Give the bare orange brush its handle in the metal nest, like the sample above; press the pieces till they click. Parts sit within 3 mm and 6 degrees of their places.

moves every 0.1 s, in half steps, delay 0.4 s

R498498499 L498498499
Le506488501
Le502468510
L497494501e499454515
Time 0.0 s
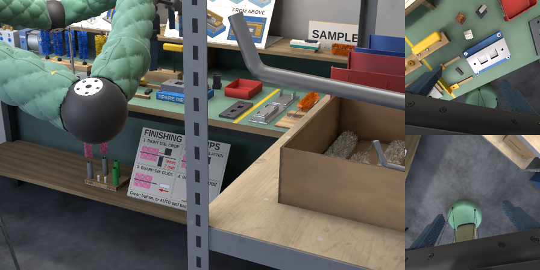C523 R466608629500600500533500406110e451594511 L477627793500600500533500406110e361616820

R496496500 Le500452513
Le501452512
Le502454510
Le502452510
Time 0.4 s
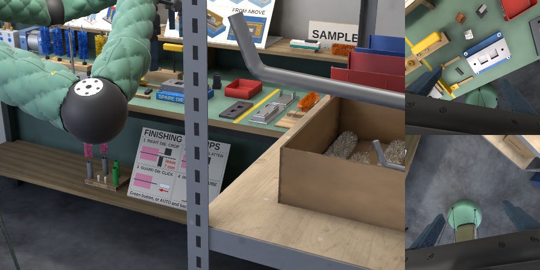C523 R466608629500600500533500406110e451594511 L477627793500600500533500406110e361612821

Le503452508
hold
Le508490497
L496498498
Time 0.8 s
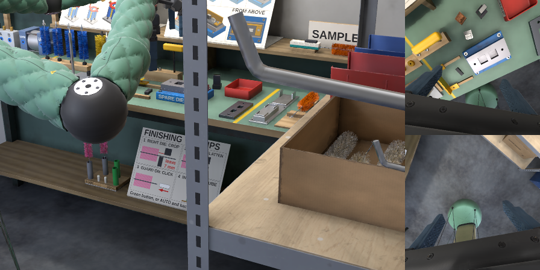C523 R466608629500600500533500406110e451594511 L477627793500600500533500406110e358598826

hold
hold
hold
B501500498
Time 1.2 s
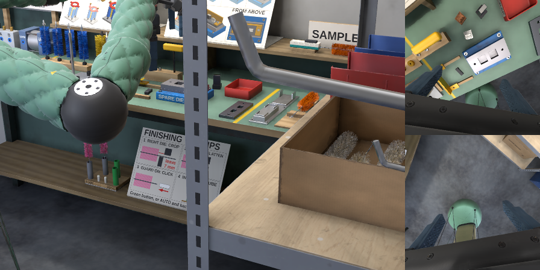C523 R466608629500600500533500406110e451594511 L477627793500600500533500406110e357593827

B505499489
B510498475
B516497462
B522496450
B525495442
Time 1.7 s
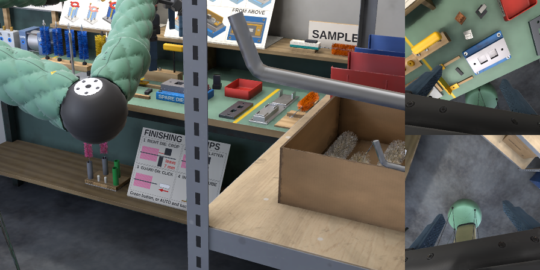C523 R466607628500600500533500405110e450594509 L478627792500600500533500406110e361593827

B527494435
B528494434
B528494434
B525494440
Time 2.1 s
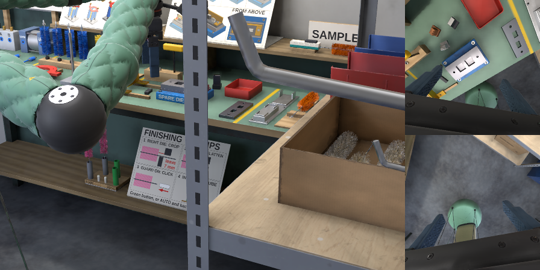C523 R471608612500600500522500403110e443594497 L500627774500600500523500403110e385593821

B522495447
B517496459
B511498473
B505499487
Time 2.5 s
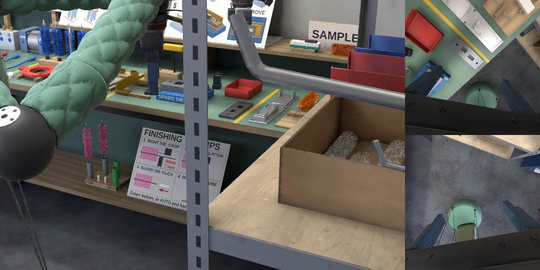C523 R474608578500600500500500400110e419594469 L538627729500600500501500400110e440593799

hold
hold
hold
hold
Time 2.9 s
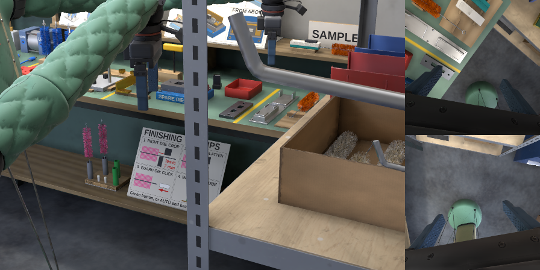C523 R473608560500600500490500401110e409594461 L553627704500600501490500401110e458593787

hold
hold
hold
hold
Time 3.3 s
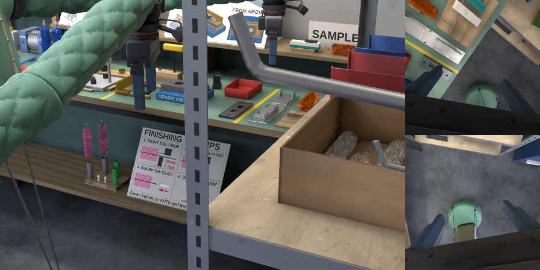C523 R472607561500600500490500401110e408594460 L552626704500600500490500401110e459593787

hold
L510506503500516500460
L523516503500534500460
L538524504500552500460
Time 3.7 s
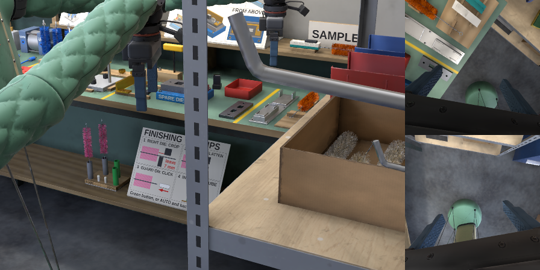C523 R472608561500600500490500401110e409594461 L553627704500600500490500401110e458593787

L549530505500566500460
L553534507500574500464
L554536508501578498500e531504458
L555538506499580497500e532502456
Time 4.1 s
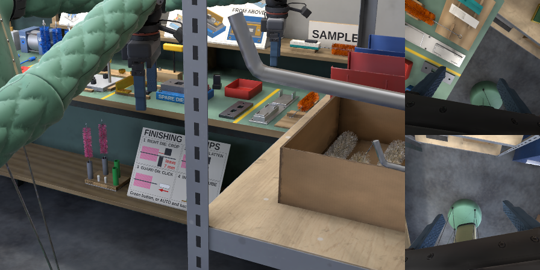C523 R472608561500600500490500401110e409594461 L556629705500600500472500404076e460594784

L556536509499578497500
L556536509501578498500
L554536508501578498500
L555536506499578497500
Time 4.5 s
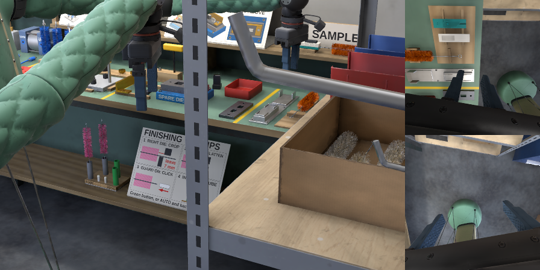C523 R472608561500600500490500401110e409594461 L569638707499600500424500435033e465595778

L556538509501576498500e535506437
L550546508501568498500e540508433
L542554506501556498500e532518435
L533562506501542498500e528526438
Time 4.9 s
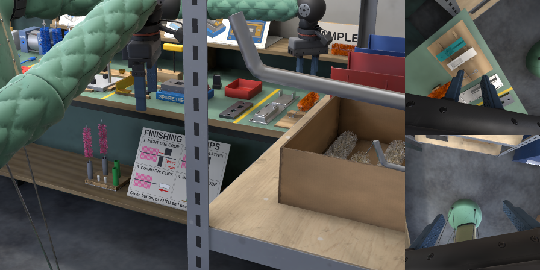C523 R472608561500600500490500401110e409594461 L581647709500600500401499488033e471596769

L525558504499526497500e524524445
L516548504498516499500e520526449
L510530503501510498500e516520456
L502514501501504498500
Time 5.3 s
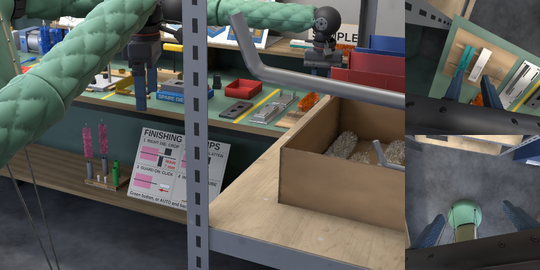C523 R472608561500600500490500401110e409594461 L593658710499600500407499536033e476599759

hold
hold
hold
hold
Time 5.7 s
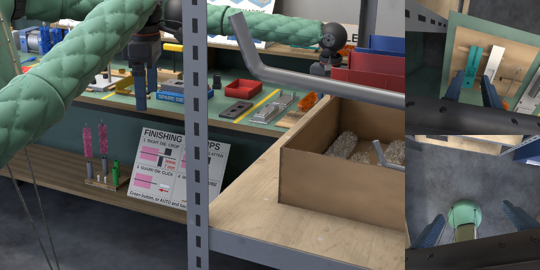C523 R472608561500600500490500401110e409594461 L596668711500600500411500546033e477602756

hold
L497496501
L496494500
hold
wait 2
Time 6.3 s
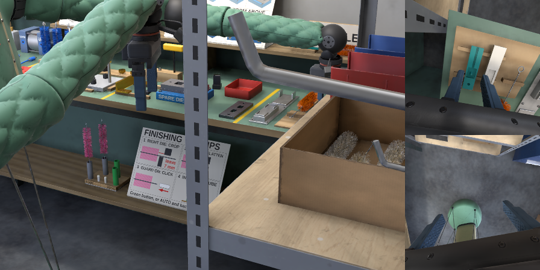C523 R472608561500600500490500401110e409594461 L596668711500600500411500546033e477602756

L501512503
L503528504
L501536503
L498534504
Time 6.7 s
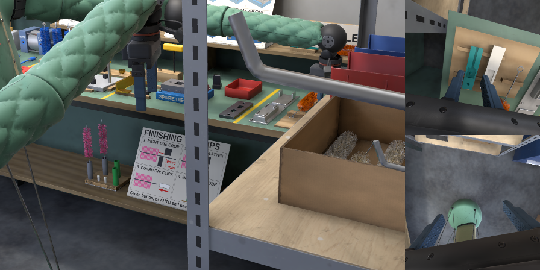C523 R472608561500600500490500401110e409594461 L596668710500600500411500546033e477602756

L496526503
L496518503500502500467
L497508501
hold
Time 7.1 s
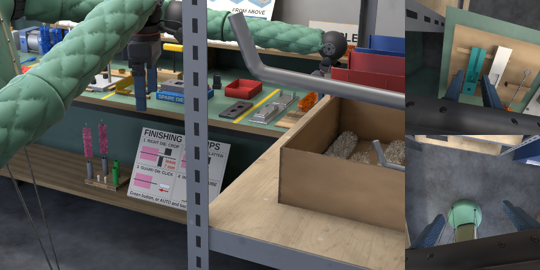C523 R472608561500600500490500401110e409594461 L597675711500600500411500546033e477605754

hold
hold
hold
L497492501
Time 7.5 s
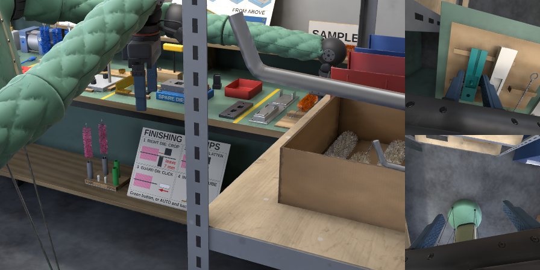C523 R472608561500600500490500401110e409594461 L597678711500600500412500547025e477606753

L494470503
L490450506500496500500
L482448509500478500500e503482504
L474460511500458500500e495488513
L466478514498438499500e492502519
L459492517498420499500
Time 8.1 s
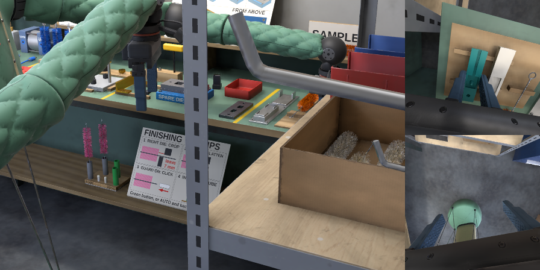C523 R472608561500600500490500401110e409594461 L596674711500600500412500547025e476604756

L458498521499410502500
L458498519499410502500
L457498518500408500500e483512523
L454496519500406500500
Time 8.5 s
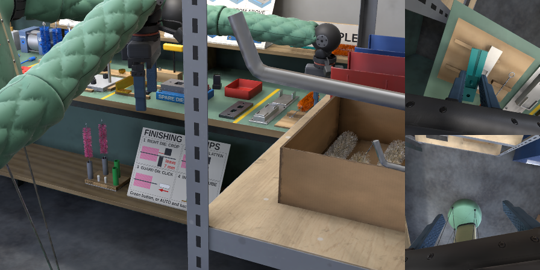C523 R472608561500600500490500401110e409594461 L590668714501600500401501510025e472603765

L454498519499408502500
L456498520499406502500
L458496519500408500500e481514519
L457498518500408500500e479508523
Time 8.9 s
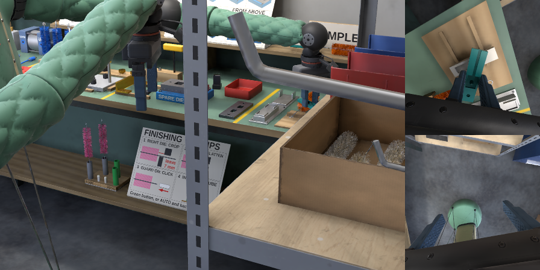C523 R472608561500600500490500401110e409594461 L581668718501600500417501444025e465605774

L457496518498408499500
L455496517497408501500
L456498520499408502500
L457498518500408500500
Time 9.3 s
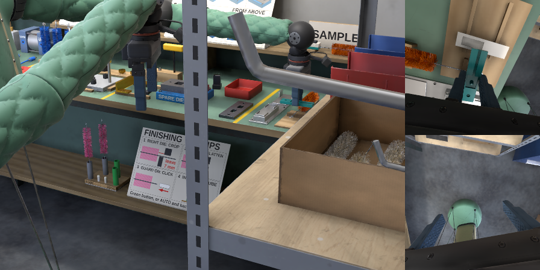C523 R472608561500600500490500401110e409594461 L573668721500600501466501406025e460607781

L458498519500410500500e479508518
L460498515500418500500e483506516
L464504513499434502500e485510510
L468512513499450502500
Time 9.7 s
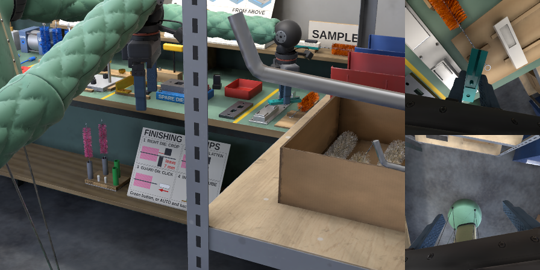C523 R472608561500600500490500401110e409594461 L564668726500600500534500406025e453609788

L474518511500472500500
L480522508
L489512503
hold
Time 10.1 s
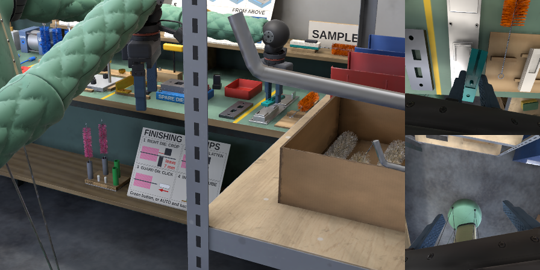C523 R472608561500600500490500401110e409594461 L554669730500600500585500447025e445611796

hold
hold
hold
hold
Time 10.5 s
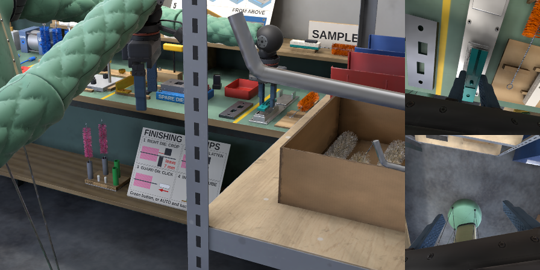C523 R472608561500600500490500401110e409594461 L551673731500600500589500454025e443612797

hold
L498494499
hold
L498496499
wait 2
L496502498
L495508497
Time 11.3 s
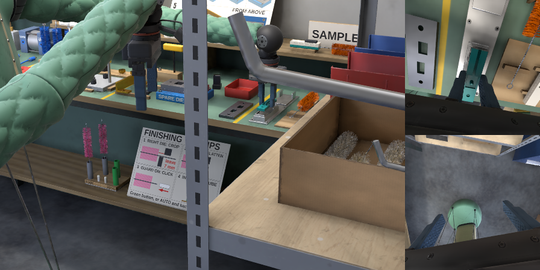C523 R472608561500600500490500401110e409594461 L551673731500600500589500453025e443612797

L495510497
L498508499
L498508499
L498506499
L498502499
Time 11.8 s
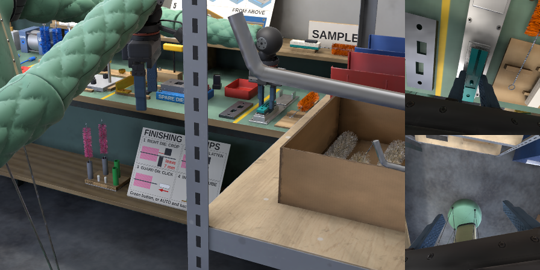C523 R472608561500600500490500401110e409594461 L551675731500600500588500453025e443613797

hold
hold
L498500499500500500514
L498500499500500500513
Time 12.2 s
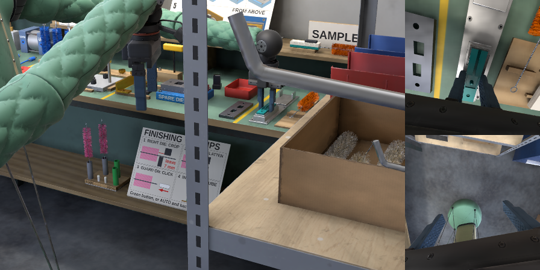C523 R472608561500600500490500401110e409594461 L551676731500600500588500453025e443613797

hold
hold
L500486500
L502468501
L516452499500500500490
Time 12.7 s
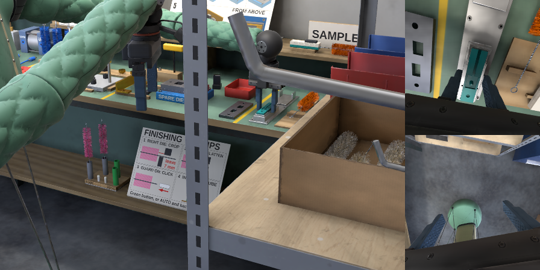C523 R472608561500600500490500401110e409594461 L551677730500600500588500453039e443614797

L535448498
L556462496
L575480494e561496439
L576496497e561498435
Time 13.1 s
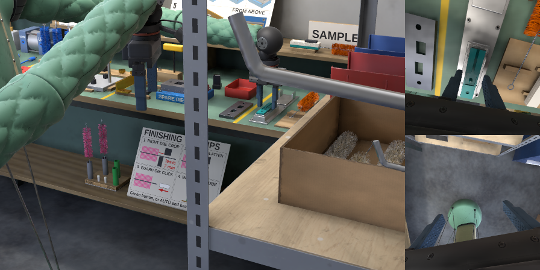C523 R472608561500600500490500401110e409594461 L553671731500600500588500453028e444612796

L566502499e553502438
L548506498
L530508498
L513508500
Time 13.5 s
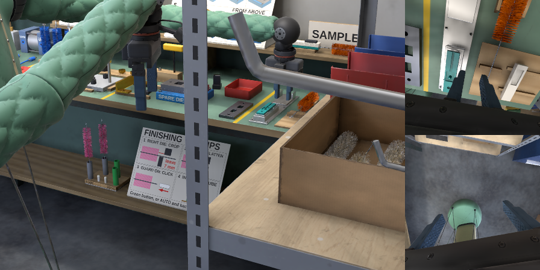C523 R473608561500600500490500401110e409594461 L568667730499600500588501453028e454610786

hold
hold
hold
L506510514
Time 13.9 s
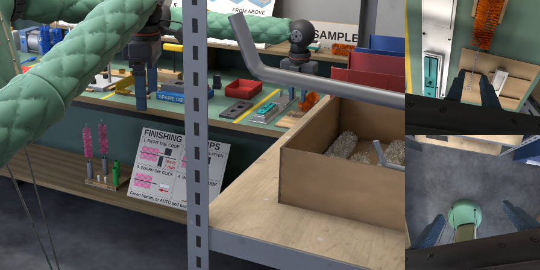C523 R472608561500600500490500401110e409594461 L576669730499600500588501453028e459611781

L515524528
L516532531
L513534527
L505528516
L500520504
